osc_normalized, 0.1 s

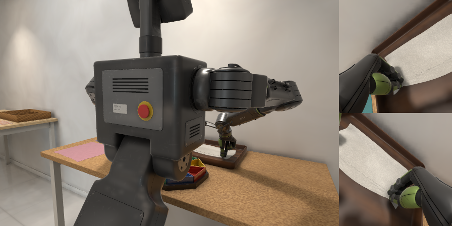R 562 -64 22, 1 4 -100, 100 1 1, 0, tips 15 42 125, 25 50 125, 6 49 125, -10 40 66, -21 39 60. L 582 128 22, 1 -5 -100, -100 2 -1, 0, tips 14 -41 125, 25 -49 125, 6 -48 125, -10 -41 66, -21 -39 59. Base. Camera -448 -349 386, 85 51 -14, 52 -85 1

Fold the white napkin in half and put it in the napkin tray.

[0.000, 0.000, 0.000, 0.000, 0.000, 0.000, 1.00, 0.004, 0.023, -0.009, -0.009, -0.008, -0.004, 0.000, -0.011, -0.005, 0.000, 0.000, 0.000, 0.000, 0.000, 0.000, 0.000, 0.000, 0.000, 0.000, 0.000, 0.000, 1.00, 0.008, -0.064, -0.030, -0.010, 0.027, -0.014, -0.003, 0.027, -0.018, 0.000, 0.001, -0.013, 0.000, 0.000, 0.000, 0.000, 0.000, 0.000]
